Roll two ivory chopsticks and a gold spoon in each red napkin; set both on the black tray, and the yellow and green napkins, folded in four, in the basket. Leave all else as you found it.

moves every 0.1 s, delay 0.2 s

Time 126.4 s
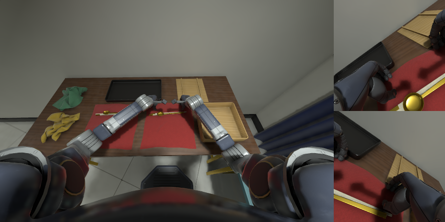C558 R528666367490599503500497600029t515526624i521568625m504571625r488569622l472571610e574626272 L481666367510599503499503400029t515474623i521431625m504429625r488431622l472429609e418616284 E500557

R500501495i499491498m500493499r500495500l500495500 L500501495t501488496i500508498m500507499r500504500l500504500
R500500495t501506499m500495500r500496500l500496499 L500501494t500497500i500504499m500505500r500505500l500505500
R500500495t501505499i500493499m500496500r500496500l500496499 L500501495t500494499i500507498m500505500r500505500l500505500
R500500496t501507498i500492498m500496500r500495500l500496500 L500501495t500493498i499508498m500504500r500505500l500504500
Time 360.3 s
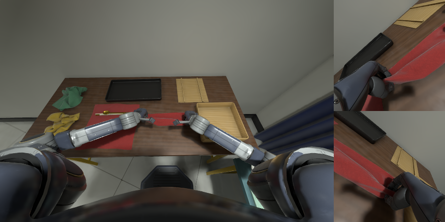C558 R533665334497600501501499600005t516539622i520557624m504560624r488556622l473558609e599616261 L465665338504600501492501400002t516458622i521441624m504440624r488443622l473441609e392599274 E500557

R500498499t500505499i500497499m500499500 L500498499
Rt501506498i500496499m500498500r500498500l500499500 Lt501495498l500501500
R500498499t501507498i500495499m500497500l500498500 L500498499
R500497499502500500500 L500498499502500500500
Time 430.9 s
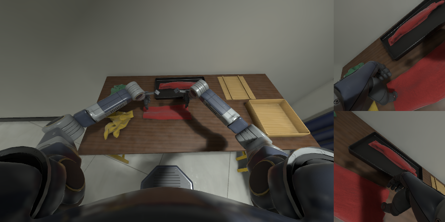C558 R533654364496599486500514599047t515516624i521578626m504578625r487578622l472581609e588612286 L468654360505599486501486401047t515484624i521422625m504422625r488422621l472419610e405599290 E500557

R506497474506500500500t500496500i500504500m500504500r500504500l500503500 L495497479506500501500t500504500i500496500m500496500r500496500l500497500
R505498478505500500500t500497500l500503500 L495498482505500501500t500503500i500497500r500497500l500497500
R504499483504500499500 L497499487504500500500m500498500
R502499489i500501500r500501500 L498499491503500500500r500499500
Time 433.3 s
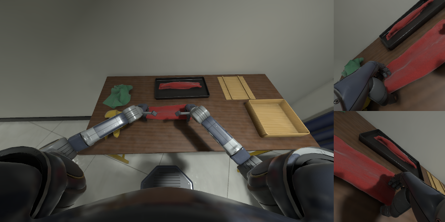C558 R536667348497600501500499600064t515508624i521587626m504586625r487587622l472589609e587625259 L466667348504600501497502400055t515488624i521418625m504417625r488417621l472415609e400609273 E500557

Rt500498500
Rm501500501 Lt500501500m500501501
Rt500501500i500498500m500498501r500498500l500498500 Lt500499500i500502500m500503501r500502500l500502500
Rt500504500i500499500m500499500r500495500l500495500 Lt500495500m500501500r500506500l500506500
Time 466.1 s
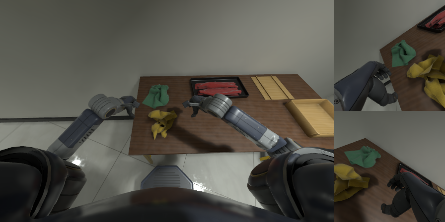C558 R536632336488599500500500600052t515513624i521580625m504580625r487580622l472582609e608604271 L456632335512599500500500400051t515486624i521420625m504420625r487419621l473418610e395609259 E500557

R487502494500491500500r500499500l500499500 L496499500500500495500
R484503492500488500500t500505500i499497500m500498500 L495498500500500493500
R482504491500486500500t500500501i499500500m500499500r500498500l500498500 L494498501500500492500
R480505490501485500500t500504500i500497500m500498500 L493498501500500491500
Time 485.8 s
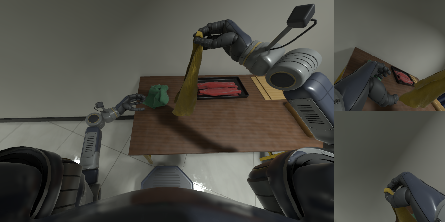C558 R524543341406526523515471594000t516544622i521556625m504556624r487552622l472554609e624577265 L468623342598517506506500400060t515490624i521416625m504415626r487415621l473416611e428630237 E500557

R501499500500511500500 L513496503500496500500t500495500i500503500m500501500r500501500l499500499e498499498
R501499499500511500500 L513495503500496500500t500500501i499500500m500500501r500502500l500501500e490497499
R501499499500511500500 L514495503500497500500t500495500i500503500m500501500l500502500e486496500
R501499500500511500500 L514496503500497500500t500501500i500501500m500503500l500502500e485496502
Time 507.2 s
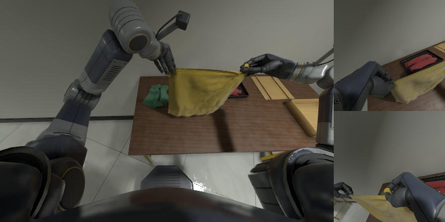C558 R578572345407536500500500600000t515545622i521555625m504554625r487550622l473552609e619594251 L507573345540592500501500400000t514459625i522449626m503452626r487453622l472451609e427577315 E500557

hold
hold
hold
hold
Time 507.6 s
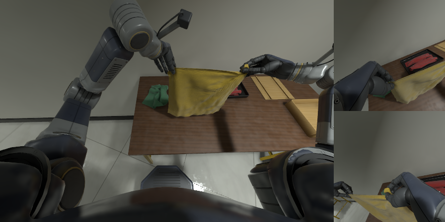C558 R578572345407536500500500600000t515545622i521555625m504554625r487550622l473552609e619594251 L507572345539592500501500400000t514459625i522449626m503452626r487453622l472451609e427576315 E500557

L498499498
hold
hold
hold
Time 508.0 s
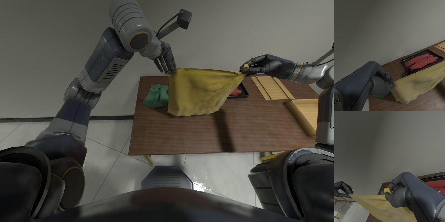C558 R578572345407536500500500600000t515545622i521555625m504555625r487550622l473552609e619594251 L507572345539592500501500400000t514459625i522449626m503452626r487453622l472451609e427576315 E500557

hold
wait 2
B500497500
B498490500
R500499499 B496480500
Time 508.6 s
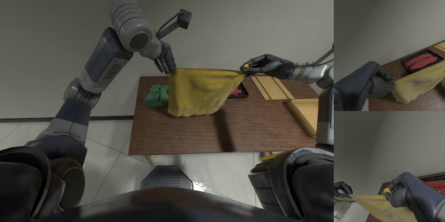C558 R578572345407536500500500600000t515545622i521555625m504555625r487550622l473552609e619594251 L507572345539592500501500400000t514459625i522449626m503452626r487453622l472451609e427576315 E500557

B494469500
B492459500
B491452500
B490447500
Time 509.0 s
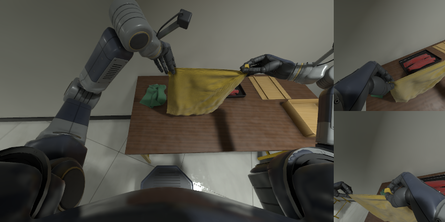C558 R578572345407537500500500600000t515545622i521555625m504555625r487550622l473552609e621594251 L507572345539592500501500400000t514459625i522449626m503452626r487453622l472451609e429576315 E500557

B489443500
B489442500
B489443500
B490446500
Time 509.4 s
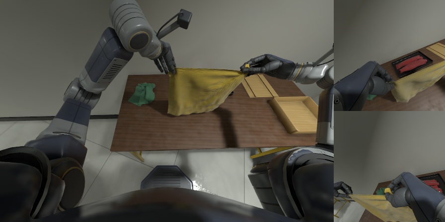C558 R578572345407536500500500600000t515545622i521555625m504555625r487550622l473552609e619594251 L507572345539592500501500400000t514459625i522449626m503452626r487453622l472451609e427576315 E500557

B491450500
B492457500
B493466500
B495476500
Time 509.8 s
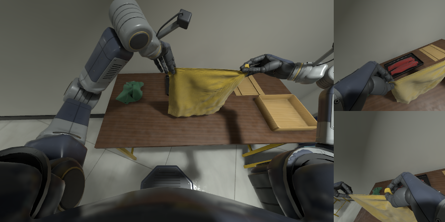C558 R578572345407536500500500600000t515545622i521555625m504555625r487550622l473552609e618594252 L506572345539592500501500400000t514459625i522449626m503452626r487453622l472451609e426576316 E500557

B497486500
hold
hold
hold
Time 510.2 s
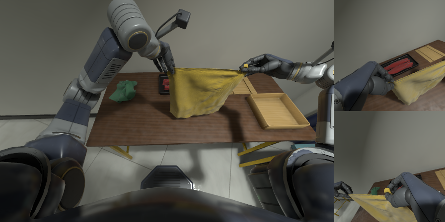C558 R577572345407536500500500600000t515545622i521555625m504555625r487550622l473552609e618594252 L506572345539592500501500400000t514459625i522449626m503452626r487453622l472451609e425577315 E500557

hold
hold
hold
hold
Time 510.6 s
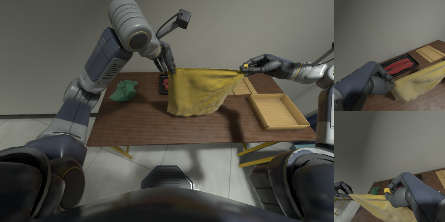C558 R578572345407536500500500600000t515545622i521555625m504555625r487550622l473552609e620594251 L507572345539592500501500400000t514459625i522449626m503452626r487453622l472451609e428576315 E500557

hold
hold
hold
hold
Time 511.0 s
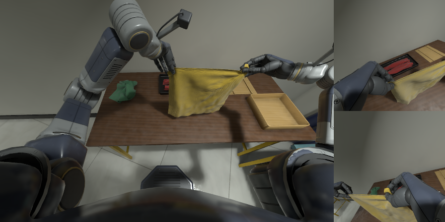C558 R578572345407536500500500600000t515545622i521555625m504555625r487550622l473552609e619594251 L507572345539592500501500400000t514459625i522449626m503452626r487453622l472451609e427576315 E500557

hold
hold
hold
hold
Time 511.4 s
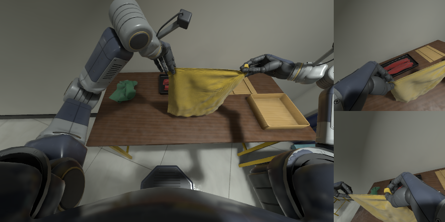C558 R578572345407536500500500600000t515545622i521555625m504555625r487550622l473552609e619594251 L507572345539592500501500400000t514459625i522449626m503452626r487453622l472451609e427576315 E500557

hold
hold
hold
hold
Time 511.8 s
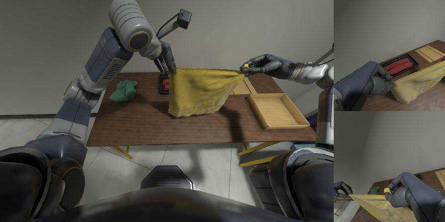C558 R578572345407536500500500600000t515545622i521555625m504555625r487550622l473552609e619594251 L507572345539592500501500400000t514459625i522449626m503452626r487453622l472451609e427576315 E500557

hold
hold
hold
hold
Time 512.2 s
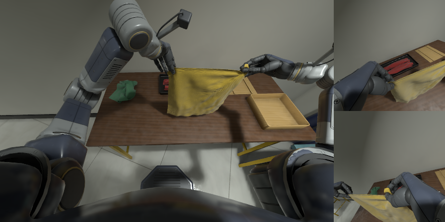C558 R578572345407536500500500600000t515545622i521555625m504555625r487550622l473552609e619594251 L507572345539592500501500400000t514459625i522449626m503452626r487453622l472451609e427576315 E500557

hold
hold
hold
R498500497 L498500497500500499500
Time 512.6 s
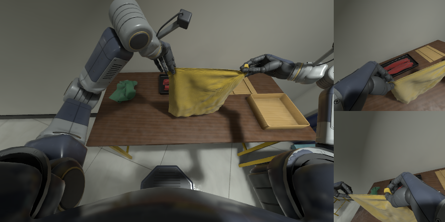C558 R578572345407536500500500600000t515545622i521555625m504555625r487550622l473552609e619594251 L507572345539592500501500400000t514459625i522449626m503452626r487453622l472451609e427576315 E500557

R497500495 L496501495500500498500
R494501492 L493502492500500497500
R492502489 L491502489500500496500
R490503486 L489504486500500495500
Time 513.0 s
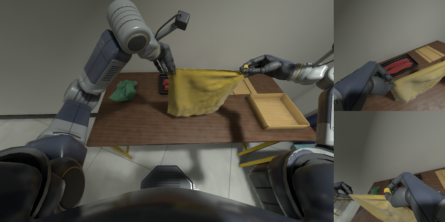C558 R577573344407536500500500600000t515545622i521555625m504555625r487550622l473552609e619595251 L506573344540591500501500400000t514459625i522449626m503452626r487453622l472451609e427577315 E500557

R489504484 L487505484500500494500
R488505483 L485505483500500493500
R487506483 L484506482500500493500
R486507482e494508485 L483507482500500493500
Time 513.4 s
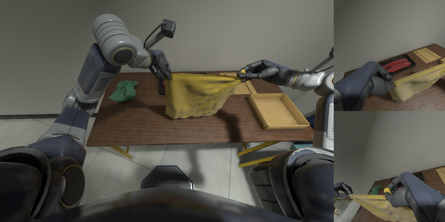C558 R574574339407536500500500600000t515545622i521555625m504555625r487550622l473552609e617598246 L503574339547589500501500400000t514459625i522449626m503452626r487453622l472451609e422584311 E500557

R485507482 L483508482500501493500
R484507483 L483509483500501493500
R485508484 L483509484500500493500
R485508486500499499500 L484508486500500494500e488523474
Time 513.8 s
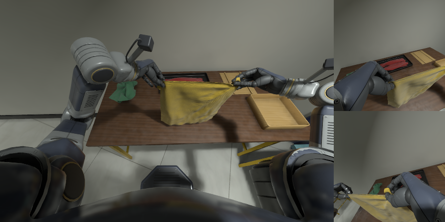C558 R567578331407536500500500600000t515545622i521555625m504555625r487550622l473552609e614603240 L495578331557582500500500400000t514459625i522449626m503451626r487453622l472451609e416594303 E500557

R486508488 L484508488500500496500
R487508491 L486509491500500497500
R488508494 L487509494500500498500
R489509498 L487509498
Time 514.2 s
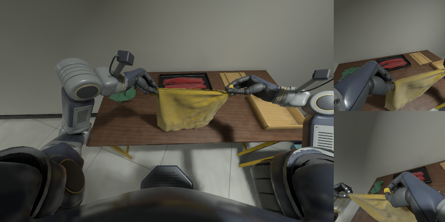C558 R561582326407537500500500600000t515545622i521555625m504555625r487550622l473552609e610607235 L489581326563577500501500400000t514459625i522449626m503451626r487453622l472451609e412605292 E500557

R489510501 L488510501
R488511503 L488511504
R489512505 L488512505
R491511506 L490511506
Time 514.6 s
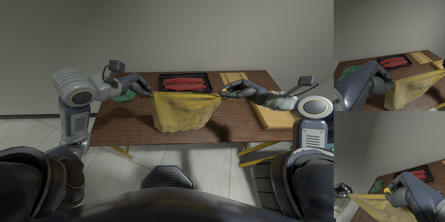C558 R556586326407537500500500600000t515545622i521555625m504554625r487550622l473552609e606611234 L484586325564577500500500400000t514459625i522449626m503451626r487453622l472451609e411612283 E500557

R493510507 L493510507
R495509508e500501504 L495509508
R497508510e502499506 L497508510500500501500
R498507512e502499509 L498507512500500502500
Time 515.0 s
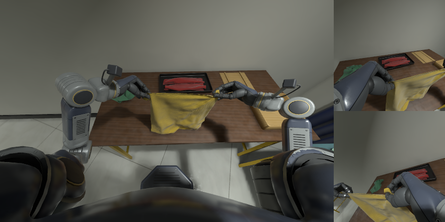C558 R552591329407536499499500600000t515545622i521555625m504554625r487550622l473552609e604614236 L481591329564577500500500400000t514459625i522449626m503451626r487453622l472451609e412617276 E500557

R498506514e503499511 L498506514500500503500
R499506516e503498513 L498505516501500504500
R499506517e503498514 L499505517501500504500
R499506516e503498514 L499506516500500504500
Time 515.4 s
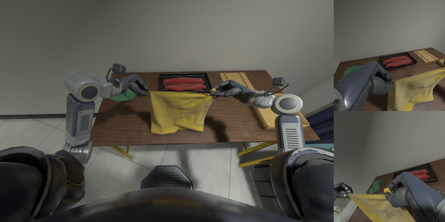C558 R551594335407537499499500600000t515545622i521555625m504554625r487550622l473552609e604614239 L480594335562579500500500400000t514459625i522449626m503451626r487453622l472451609e412617276 E500557

R499507516e503499513 L499507516500500504500
R499508516e501499513 L500508516500500504500
R500510517e500499513 L500510517500500505500
R500512517e499500513 L500511517501500505500
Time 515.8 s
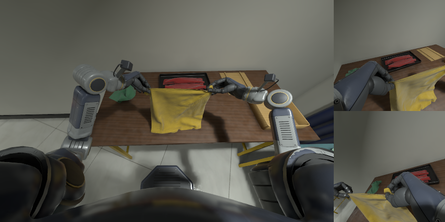C558 R551598343407537499499500600000t515545622i521555625m504554625r487550622l473552609e606613245 L479597343556583500500500400000t514459625i522449626m503451626r487453622l472451609e412614280 E500557

R500512517e499500513 L500512517501499505500
R499510513e499500511 L500509513500499504500
R499506508e500500507 L500506508500500503500
R500503503 L499503503
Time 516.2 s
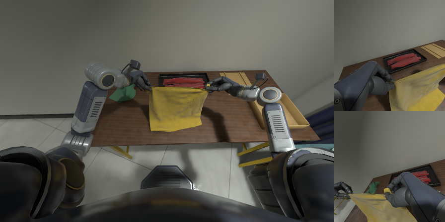C558 R551603351407537499499500600000t515545622i521555625m504554625r487550622l473552609e605613251 L479603350550587500500500400000t514459625i522449626m503451626r487453622l472451609e412613283 E500557

R500500500
hold
hold
hold
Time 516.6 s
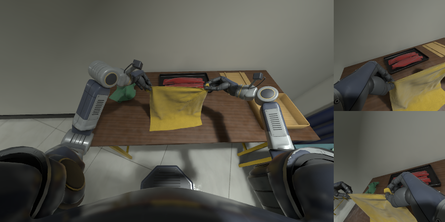C558 R551604352407537499499500600000t515545622i521555625m504554625r487550622l473552609e605613252 L479604352548588500500500400000t514459625i522449626m503451626r487453622l472451609e412612284 E500557

hold
L500499499
R501499499
L500499499
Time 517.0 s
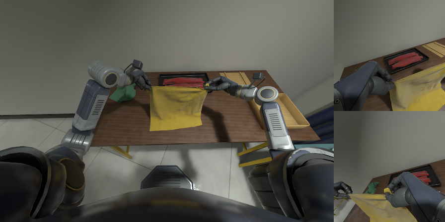C558 R551604352407537499499500600000t515545622i521555625m504554625r487550622l473552609e605613252 L479604352548588500500500400000t514459625i522449626m503451626r487453622l472451609e412612284 E500557

hold
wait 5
R499501501 L500501501500500501500
R499503503 L500502505
R500506506 L500503509500500502500
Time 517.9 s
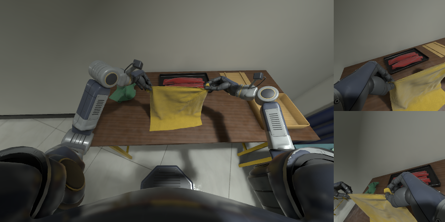C558 R551604352407537499500500600000t515545622i521555625m504554625r487550622l473552609e605612253 L479604352548588500500500400000t514459625i522449626m503451626r487453622l472451609e412612284 E500557

R500508509500500499500 L499505513500500502500
R499510512500500498500 L500506517500500503500
R499512514 L500507519501500503500e500492509
R499513514501500498500 L500508519501500503500
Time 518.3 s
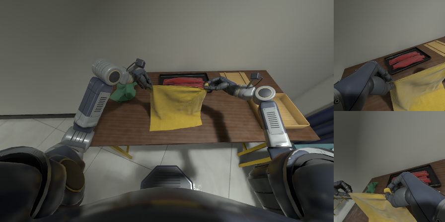C558 R551607355407537499499500600000t515545622i521555625m504554625r487550622l473552609e605613255 L479606356546589500500500400000t514459625i522449626m503452626r487453622l472451609e413610286 E500557

R499513514 L499509519500500503500
R500512514500500498500 L500509517500500503500
R500511513500501498500 L500508516501500503500
R500512512500501498500 L500509515501500502500
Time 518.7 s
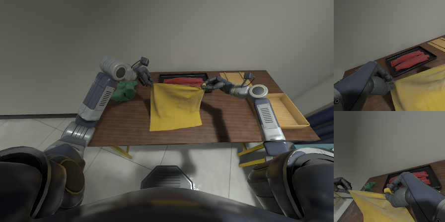C558 R551613362408539499499500600000t515545622i521555625m504554625r487550622l473552609e604612260 L480610365542591500500500400000t514459625i522449626m503452626r487453622l472451609e413607290 E500557

R499513512500500498500e500496513 L499511514500499502500
R499513513500500497500 L499512514500499502500
R500513514 L500513515500500502500
R500512513500500498500 L500512514501500502500
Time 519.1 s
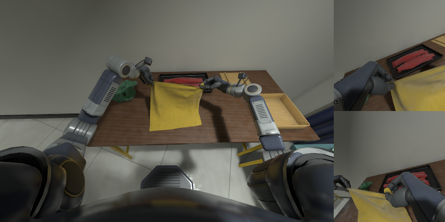C558 R551619368409542499499500600000t515545622i521555625m504554625r487550622l473552609e603611265 L480614372538592500500500400000t514459625i522449626m503452626r487453622l472451609e415606293 E500557

R499511510500500498500 L499511511501500502500
R499508507 L499508507
R500505504501501499500 L499505505
R500502502
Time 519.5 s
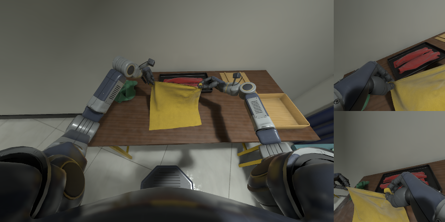C558 R551624374410545499499500600000t515545622i521555625m504554625r487550622l473552609e602610270 L480620378535594500500500400000t514459625i522449626m503452626r487453622l472451609e417605295 E500557

R500500500500500499500
hold
hold
hold
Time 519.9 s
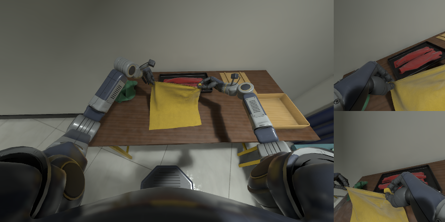C558 R551626376411545500500500600000t515545622i521555625m504554625r487550622l473552609e601610271 L479621380535594500500500400000t514459625i522449626m503452626r487453622l472451609e418605295 E500557

hold
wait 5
Le509505500
Le514509499
R500501500501500500500 L500502498e513510497
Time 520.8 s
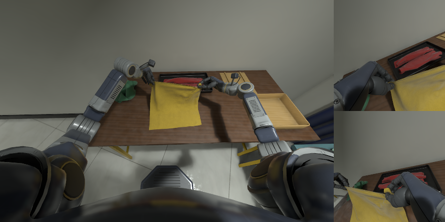C558 R551626376411546500500500600000t515545622i521555625m504554625r487550622l473552609e601610272 L480621380535594500500500400000t514459625i522449626m503452626r487453622l472451609e418605295 E500557

R499504502502499500500 L499504497502499501500e509511494
R499508505503499500500 L498508494503499501500e505513489
R500512507504498500500 L497511492504498500500e502514485
R500513506505498500500 L496513491505498500500
